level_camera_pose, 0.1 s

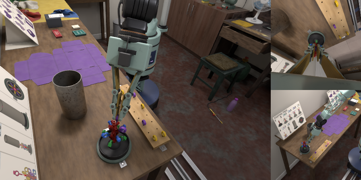R -19 432 355, -12 90 -42, 96 0 -27, 7. Base. Camera 579, 6 67 74, 100 -8 0
R495608339488590458596500473007 B500500500

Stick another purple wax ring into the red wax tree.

R495610337488590458596500473000
